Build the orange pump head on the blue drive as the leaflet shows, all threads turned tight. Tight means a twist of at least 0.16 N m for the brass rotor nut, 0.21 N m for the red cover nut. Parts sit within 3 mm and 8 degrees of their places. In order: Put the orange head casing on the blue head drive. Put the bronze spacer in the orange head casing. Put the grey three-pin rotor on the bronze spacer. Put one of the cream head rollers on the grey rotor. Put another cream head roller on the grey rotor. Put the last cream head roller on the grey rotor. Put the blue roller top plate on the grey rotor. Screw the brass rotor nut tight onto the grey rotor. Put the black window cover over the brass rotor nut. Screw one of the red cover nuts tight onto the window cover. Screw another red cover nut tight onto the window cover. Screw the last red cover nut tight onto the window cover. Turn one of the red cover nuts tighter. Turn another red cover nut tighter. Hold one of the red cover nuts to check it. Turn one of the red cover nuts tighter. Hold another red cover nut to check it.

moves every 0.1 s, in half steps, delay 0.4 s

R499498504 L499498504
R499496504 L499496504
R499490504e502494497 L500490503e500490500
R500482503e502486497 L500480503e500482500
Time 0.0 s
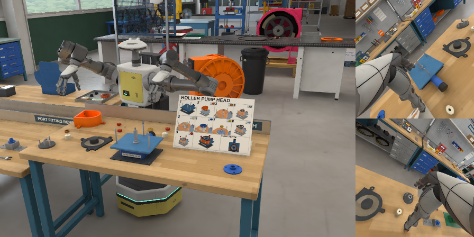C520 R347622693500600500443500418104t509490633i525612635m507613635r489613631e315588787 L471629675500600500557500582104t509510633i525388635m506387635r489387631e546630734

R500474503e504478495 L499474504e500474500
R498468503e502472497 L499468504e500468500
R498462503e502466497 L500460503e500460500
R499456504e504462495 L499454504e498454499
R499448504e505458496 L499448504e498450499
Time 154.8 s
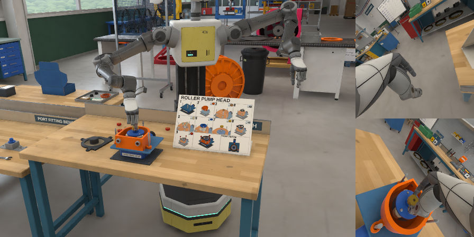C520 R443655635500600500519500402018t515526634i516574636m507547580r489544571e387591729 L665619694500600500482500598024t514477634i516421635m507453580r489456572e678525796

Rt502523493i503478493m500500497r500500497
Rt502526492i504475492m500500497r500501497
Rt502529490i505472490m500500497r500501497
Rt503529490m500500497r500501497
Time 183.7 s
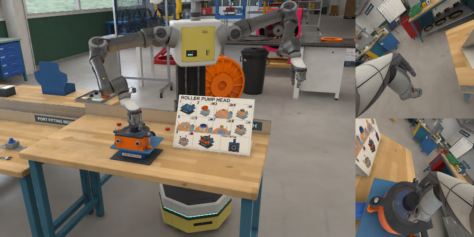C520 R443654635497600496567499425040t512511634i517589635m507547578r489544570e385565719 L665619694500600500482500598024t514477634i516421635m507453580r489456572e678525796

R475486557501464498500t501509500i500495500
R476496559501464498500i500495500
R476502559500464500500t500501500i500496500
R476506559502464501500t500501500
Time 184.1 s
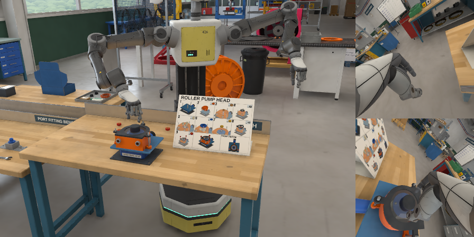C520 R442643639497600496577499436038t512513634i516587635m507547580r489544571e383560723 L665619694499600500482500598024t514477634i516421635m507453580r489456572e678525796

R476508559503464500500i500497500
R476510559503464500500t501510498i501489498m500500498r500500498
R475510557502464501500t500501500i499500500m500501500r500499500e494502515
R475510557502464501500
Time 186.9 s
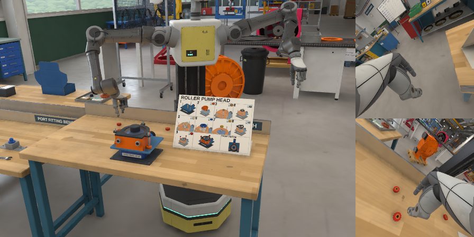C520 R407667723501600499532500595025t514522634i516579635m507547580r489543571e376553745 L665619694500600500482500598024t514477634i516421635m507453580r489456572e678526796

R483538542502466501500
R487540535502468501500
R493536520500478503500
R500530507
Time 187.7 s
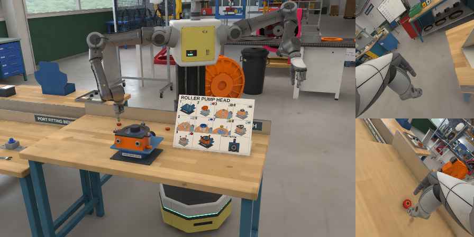C520 R400683741500600500483500599025t514522634i516579635m507547580r489543571e376562748 L665619694500600500482500598024t514477634i516421635m507453580r489456572e678526796

R500512500499500502500
R498526499
R500528500
R500522500
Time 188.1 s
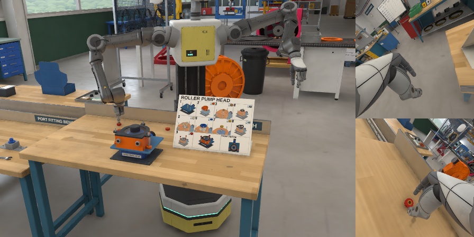C520 R400685741500600500482500598025t514522634i516579635m507547580r489543571e376565748 L665619694500600500482500598024t514477634i516421635m507453580r489456572e678526796

R500512500
hold
hold
Rt500502500i500498500
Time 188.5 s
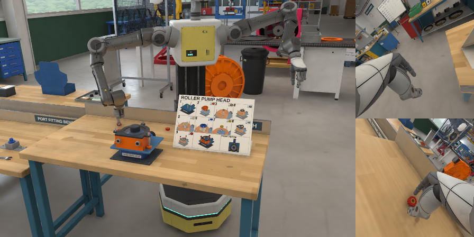C520 R400690741500600500482500598025t514522634i516579635m507547580r489543571e376569748 L665619694500600500482500598024t514477634i516421635m507453580r489456572e678526796

R500500503t501505500i500494500
Rt501508500i500491500
Rt501510500i500490500
Rt501508501i500494500
Rt500499500
Rt500504498i501492497m500500499r500500498
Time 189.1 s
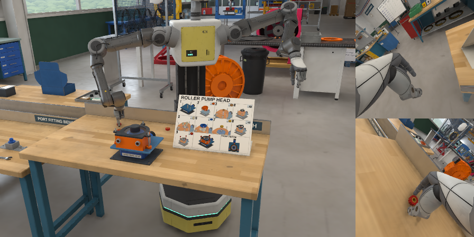C520 R400691741500600500482500598022t514524634i516577636m507547580r489543571e377571748 L665619694500600500482500598024t514477634i516421635m507453580r489456572e678526796

Rt500509497i502487496m500500496r500500497
Rt501513496i502488496r500500497
Rt501514496m500500497r500500497
Rt501514496m500500497r500500497
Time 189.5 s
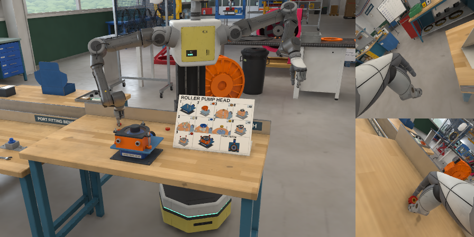C520 R400691741500600500482500598013t515530635i516572636m507547580r489543571e377571748 L665619694500600500482500598024t514477634i516421635m507453580r489456572e678526796

Rt501513497i501488497m500500497r500500497
Rt501512497m500500497r500500497
Rt501512497m500500497r500501497
Rt501512497m500500497r500501497
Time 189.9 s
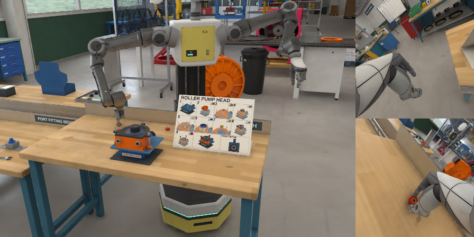C520 R400691741500600500482500598012t515529634i517569635m507547576r489544568e377571748 L665619694500600500482500598024t514477634i516421635m507453580r489456572e678526796

Rt501513497m500500497
Rt501513497m500501497r500501498
Rt501512497
R499498502t501512497m500501499r500501499
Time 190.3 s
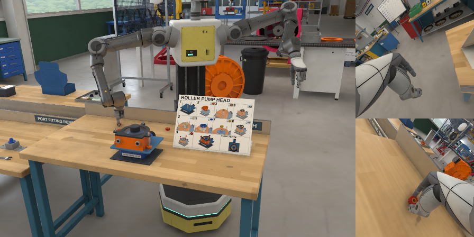C520 R400691741500600500482500598012t515530634i516569635m507547572r489544564e377571748 L665619694500600500482500598024t514477634i516421635m507453580r489456572e678526796

Rt501513497r500501499
R499500502t501513497
Rt501513497
Rt501512497
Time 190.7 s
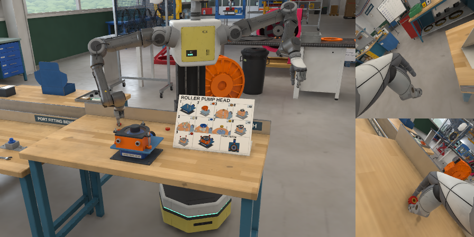C520 R400691741500600500482500598013t515530634i516569635m507548568r489546561e377571748 L665619694500600500482500598024t514477634i516421635m507453580r489456572e678526796

R502490501500498500500t501512497
R502472501500496500500t501513497
R504456491500488500500t501513497
R515444474500478500500t501513497
R525440456500470500500t501512497
R530442443500466500500t501512497
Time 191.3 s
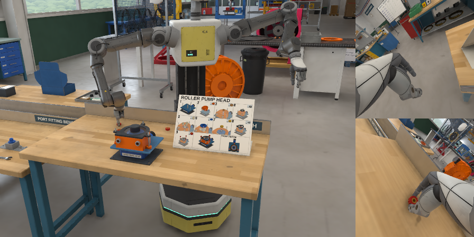C520 R400691741500600500481500598013t515530634i516569635m507548568r489546560e377570748 L665619694500600500482500598024t514477634i516421635m507453580r489456572e678526796

R533448435500464500500t501513497
R536452432500464500500t501513497
R537454430500464500500t501513497
R538458429500464500500t501513497
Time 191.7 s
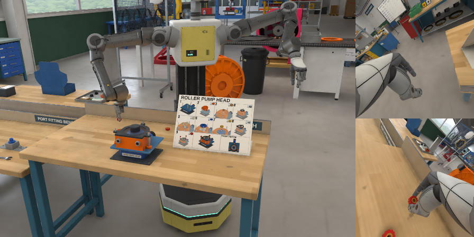C520 R403679735500600500466500594013t515530634i516569635m507548568r489546560e376563745 L665619694500600500482500598024t514477634i516421635m507453580r489456572e678526796

R539460427500462500500t500512497
R539462427500462500500t500513497
R540464425500464500500t500513497
R540466425499464502500t500513497
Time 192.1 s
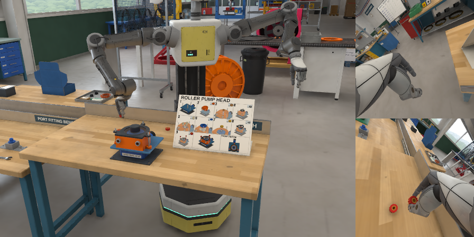C520 R410668720500600500442500582013t515530634i516569635m507548568r489546560e378563738 L665619694500600500482500598024t514477634i516421635m507453580r489456572e678526796

R539466427499464502500t500513497
R540468425498464499500t500513497e527514447
R540470425498464499500t500513497e530490435
R539470424499464502500t500513497e532484434
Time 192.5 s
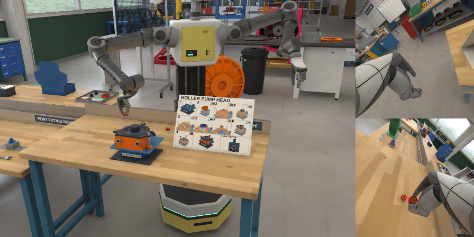C520 R419660703500600500421500562013t515530634i516569635m507548568r489546560e381568729 L665619694500600500482500598024t514477634i516421635m507453580r489456572e678526796

R539468424499464502500t500513497e533484439
R540470425498464499500t500513497e535482443
R542472424498464499500t500513497
R539474424498464499500t500513497
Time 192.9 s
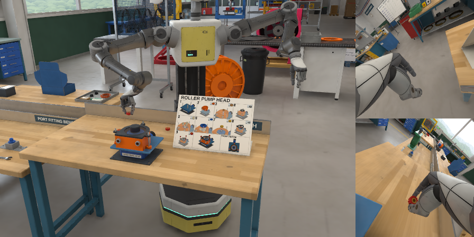C520 R428653686500600500407500538013t515530634i516569635m507548568r489546560e387569717 L665619694500600500482500598024t514477634i516421635m507453580r489456572e678526796

R539474424498464499500t500513497
R540476423498464499500t500513497
R540478423498464499500t500513497
R540480423497464500500t500513496
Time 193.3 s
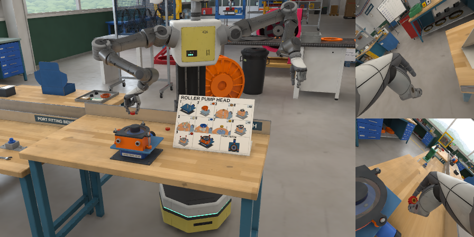C520 R437646668500600500401500511013t515530634i516569635m507548568r489546560e394566704 L665619694500600500482500598024t514477634i516421635m507453580r489456572e678525796

R540482423497462500500t500513496
R541484421498462499500t500513497
R541486421498464499500t500512497
R540492423498464499500t500512497
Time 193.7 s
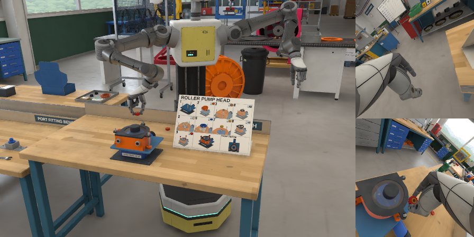C520 R446641650500600500401500483013t515530634i516569635m507548568r489546560e400565696 L665619694500600500482500598024t514477634i516421635m507453580r489456572e678525796

R536502427498466499500t500513497
R531514438498470499500t500513497
R521522458497478498500t500513497
R509526482497486498500t500513497
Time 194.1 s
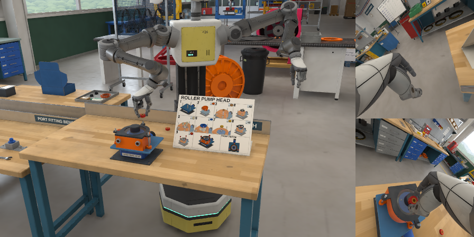C520 R455638632500600501410500456013t515530634i516569635m507548568r489546560e407564688 L666619694500600500482500598024t514477634i516421635m507453580r489456572e678525796

R500522497t500513497
R498512503t500513497
Rt500513497
Rt500513497
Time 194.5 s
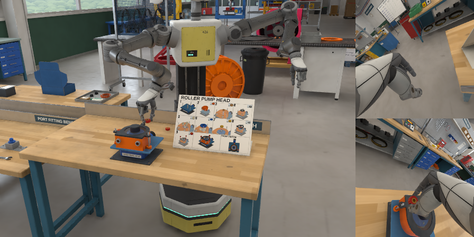C520 R462640618500600501422500437013t515530634i516569635m507548568r489546560e413565683 L666619694499600500482500598024t514477634i516421635m507453580r489456572e678525796

Rt500513497
Rt500513496
Rt500513496
Rt500513497
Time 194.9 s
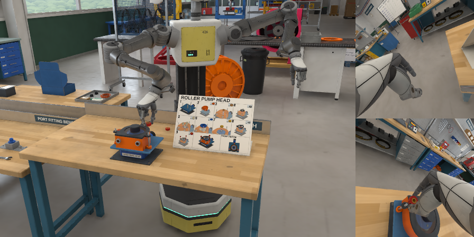C520 R462643618500600500424500435013t515530634i516569635m507548568r489546560e414567684 L665619694499600500482500598024t514477634i516421635m507453580r489456572e678525796

Rt500513497
R496498502t500513497
Rt500513497
Rt500513497
Rt500513497
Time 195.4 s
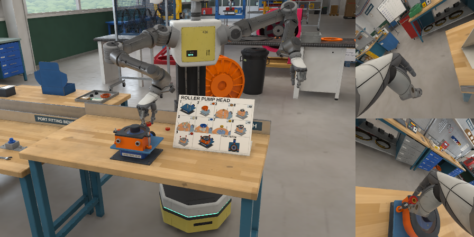C520 R462643618500600500424500435013t515530634i516569635m507548568r489546560e414567684 L666619694499600500482500598024t514477634i516421635m507453580r489456572e678525796

Rt500513497
Rt500513497
R499502502t500513497
R499506502502500501500t500513496
R497518500t500513496i502488497
R497530500t500513497
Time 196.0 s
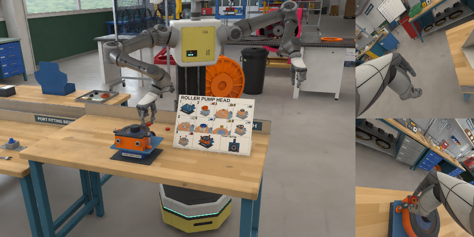C520 R462643618500600500424500435013t515530634i516569635m507548568r489546560e413567684 L666619694499600500482500598024t514477634i516421635m507453580r489456572e678525796

R499534502t500512497
R500530503t500512497
R498522503t500513496
R498516503t500513496
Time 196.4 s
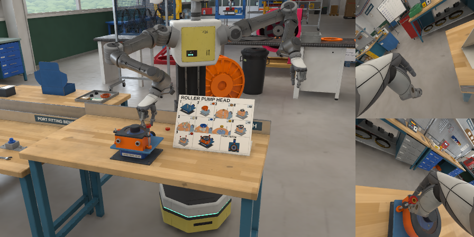C520 R462647617500600501424500435013t515530634i516570636m507548568r489546560e414568683 L666619694499600500482500598024t514477634i516421635m507453580r489456572e678525796

R499510502t500512497
R499506502t500512497
R499504502t500512497
Rt500513497
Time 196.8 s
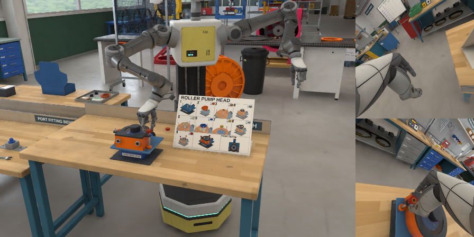C520 R462653618500600501424500435012t515530634i516570636m507548568r489546560e415571683 L666619694499600500482500598024t514477634i516421635m507453580r489456572e678525796

Rt500513497
R498500503t500512497
Rt500512497
Rt500512497
Rt500509498i501491498
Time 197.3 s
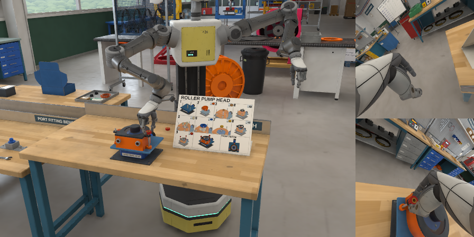C520 R462654617500600500424500435013t515530634i517570636m507548568r489546560e416573683 L666619694499600500482500598024t514477634i516421635m507453580r489456572e678525796

Rt500503499i500497499
Rt500499500i500501500
hold
Rt500499500
Rt500499500i500501500
Rt499497500i500503500
Rt499493500i500508500m500499504r500499503
Rt499495500i500506500m500499507r500498506
Rt500498500m500499508r500497507
R501498506m500500507r500499506
R506490532r500500505
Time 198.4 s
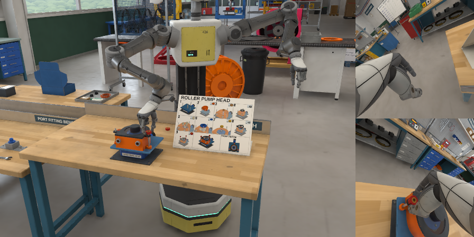C520 R462654618500600501424500435017t515527634i516573636m507548568r489546560e416573683 L666619694499600500482500598024t514477634i516421635m507453580r489456572e678525796

R511484556
R516488552m500500502r500500502
R524494535i500493499
R536498512i501492499
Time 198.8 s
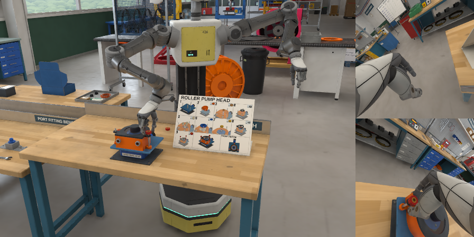C520 R462654618500600501424500435024t514523634i516579636m507547577r489543568e416573683 L666619694499600500482500598024t514477634i516421635m507453580r489456572e678525796

R541500488
R533500465i501499500
R519500452i500501500
R491500461
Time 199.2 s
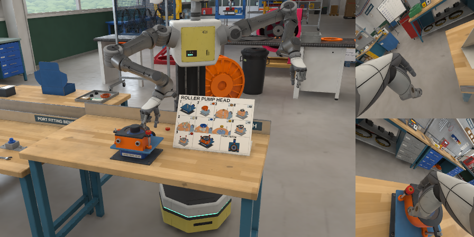C520 R466652628500600500424500435024t514523634i516580636m507547580r489544571e414572684 L665618694500600500482500598024t514477634i516421635m507453580r489456572e678525796

R468498479
R458498506
R463498527
R469500539i498500500
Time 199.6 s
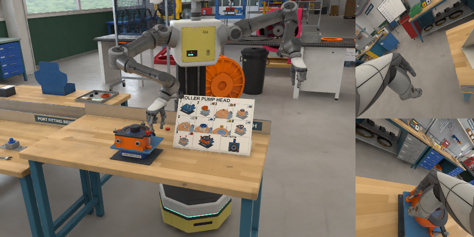C520 R473653621500600501424500435023t514523634i517577635m507547580r489544571e421574680 L666619694499600500482500598024t514477634i516421635m507453580r489456572e678525796

R480502547
R499506544i499494500
R517508530i500493499
R534502508
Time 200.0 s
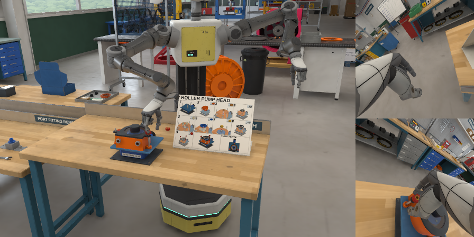C520 R467652619500600500424500435025t514523634i518582636m507547580r489544571e417572682 L666619694499600500482500598024t514477634i516421635m507453580r489456572e678525796

R538500489i500499500
R532498467i500501500
R517498453
R491498461i500502500
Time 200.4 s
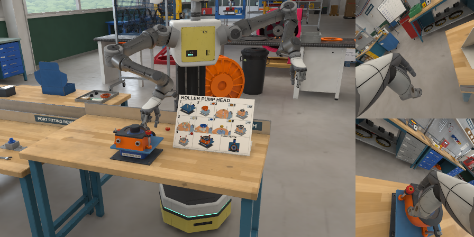C520 R466652628500600500424500435023t514523634i516578635m507547580r489544571e414572684 L665618695500600500482500598024t514477634i516421635m507453580r489456572e678525796

R468498479
R459498505e475502517
R464498525
R467500541
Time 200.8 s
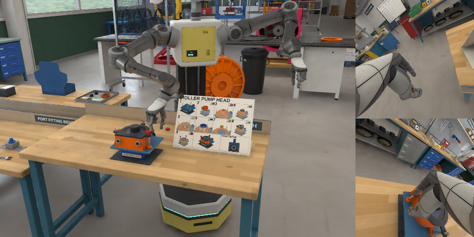C520 R473653621500600501424500435022t514523634i516577635m507547580r489544571e421573680 L666619694499600500482500598024t514477634i516421635m507453580r489456572e678525796

R481504548500500500500
R501508543i499495500
R517506530i500493500
R533502509
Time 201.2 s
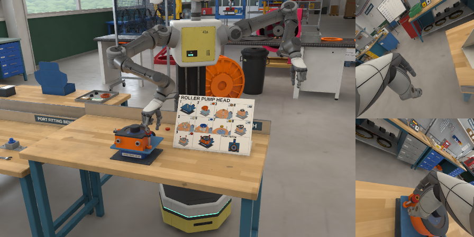C520 R467652619500600500424500435025t514523634i518581635m507547580r489544571e417572682 L666619694499600500482500598024t514477634i516421635m507453580r489456572e678525796

R538500489i500499500
R532500467i501501500
R519498452
R491498461
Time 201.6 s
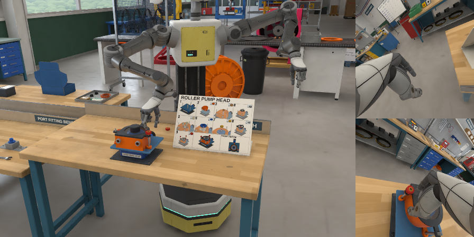C520 R466652628500600499424499435023t514523634i516578635m507547580r489544571e414572685 L665618694500600500482500598024t514477634i516421635m507453580r489456572e678525796

R468498479
R459498505
R465498524
R475500524
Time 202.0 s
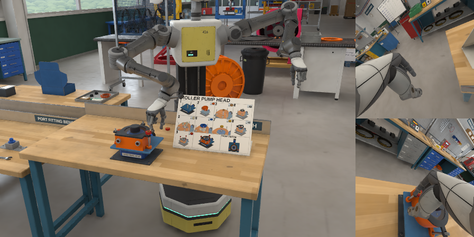C520 R473653621500600500424500435023t514523634i516577635m507547580r489544571e421574680 L666619694499600500482500598024t514477634i516421635m507453580r489456572e678525796

Ri498497500
R497504510i498495500
hold
Ri499494499
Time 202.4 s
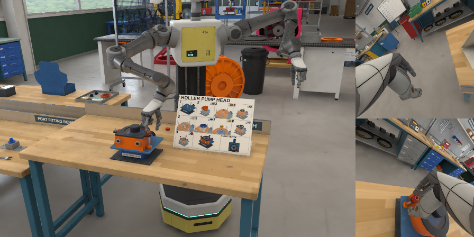C520 R467652619500600499425500434025t514523634i518581636m507547580r489544571e417572682 L666619694499600500482500598024t514477634i516421635m507453580r489456572e678525796

R498506509
R492506524i500494499
R487506540
R498506543i501494499
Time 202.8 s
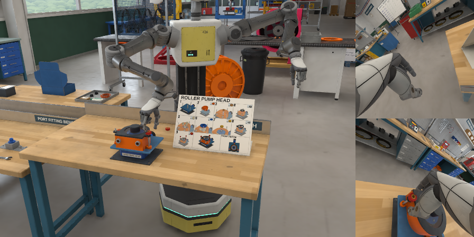C520 R465652621500600499424499435024t514523634i515581636m507547580r489544571e416572683 L666619694499600500482500598024t514477634i516421635m507453580r489456572e678525796

R515506534i501494500
R532500511i501500500
R540500490i500503500
R532500467i500503500
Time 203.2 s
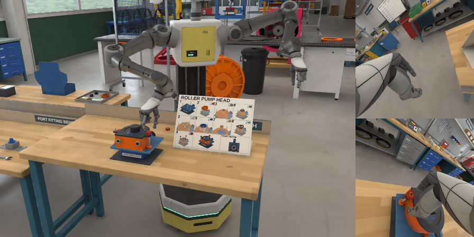C520 R464652624499600499424499435024t514523634i515579635m507547580r489544571e413571685 L666619694499600500482500598024t514477634i516421635m507453580r489456572e678525796

R517498453
R491498461i500503501
R468498479
R459498505
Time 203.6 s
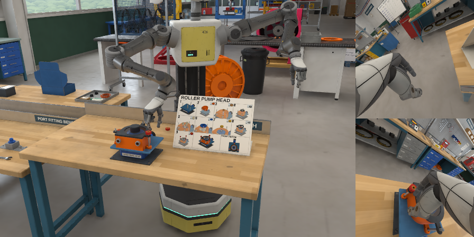C520 R470653627500600500424500435022t514523634i516576635m507547580r489544571e417573683 L665619694500600500482500598024t514477634i516421635m507453580r489456572e678525796

R458500526
R463502543
R476504549i498498500
R498508543i498496499
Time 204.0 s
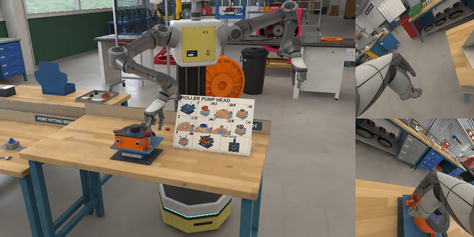C520 R470653618500600500424500435022t514523634i517576635m507547580r489544571e420573681 L666619694499600500482500598024t514477634i516421635m507453580r489456572e678525796

R517506528
R532500507i499498500
R540498490i500499500
R533498469i501500500
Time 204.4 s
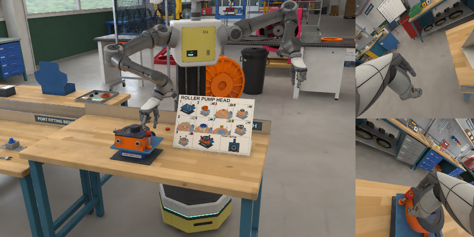C520 R464652625500600499424499435025t514523634i517581636m507547580r489544571e413571685 L665619694499600500482500598024t514477634i516421635m507453580r489456572e678525796

R517498453
R491500461
R468500476i500502501
R459498505
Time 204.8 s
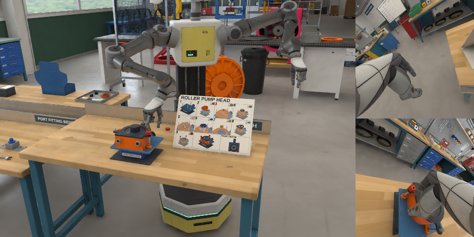C520 R470653627500600500424500435022t514523634i515577635m507547580r489544571e417573683 L665619694500600500482500598024t514477634i516421635m507453580r489456572e678525796

R460498527
R466500542
R479506549e476506519
R496508542i498496499
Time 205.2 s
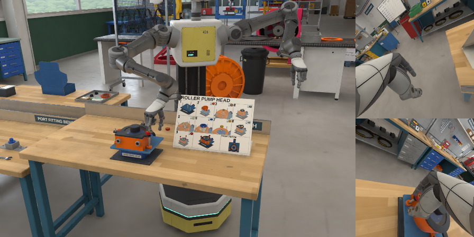C520 R470653618500600500424500435022t514523634i517577635m507547580r489544571e420573680 L666619694499600500482500598024t514477634i516421635m507453580r489456572e678525796

R516506529i499495499
R531502508
R540500490i500499500
R533498469
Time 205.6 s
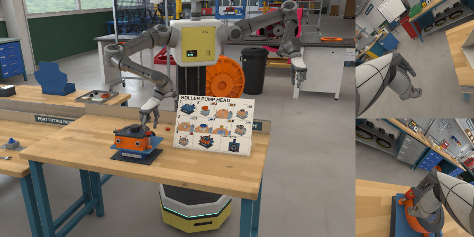C520 R464652625500600499424499435025t514523634i517582636m507547580r489544571e413571685 L666619694499600500482500598024t514477634i516421635m507453580r489456572e678525796

R517498453i501502500
R490498460
R467500478
R459498505i500502501
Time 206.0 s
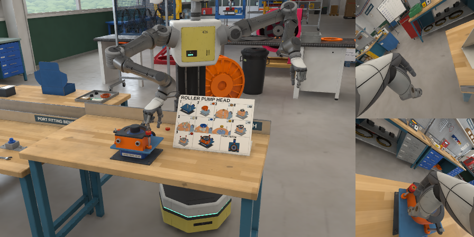C520 R470653627500600500424500435022t514523634i515576635m507547580r489544571e417574683 L665619694500600500482500598024t514477634i516421635m507453580r489456572e678525796

R461498526
R466500542i498503501
R477504551
R498508543i498496499
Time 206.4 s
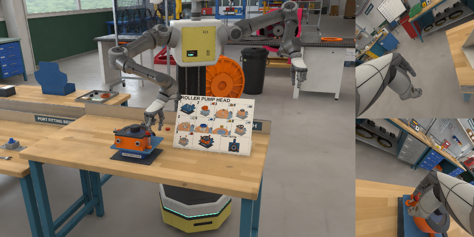C520 R470653618500600500424500435022t514523634i517576635m507547580r489544571e420574681 L666619694499600500482500598024t514477634i516421635m507453580r489456572e678525796

R516508529
R531502508
R538498489
R531498468
